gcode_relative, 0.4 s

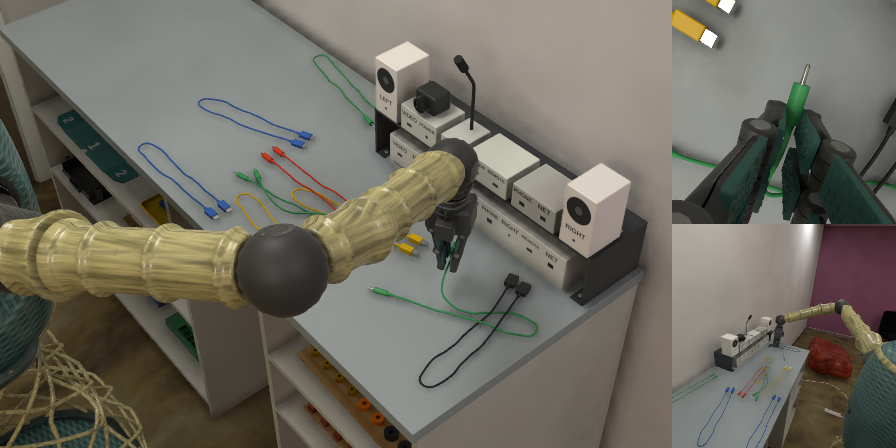R 726 -541 927, 8 5 -100, 49 -87 0, 10. Base. Camera -214 -1402 2202, 45 57 -68, 76 -65 -4

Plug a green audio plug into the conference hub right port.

G91 G1 X44.0 Y-16.7 Z-9.5 A0.5 B-0.8 C-24.4 S0.1
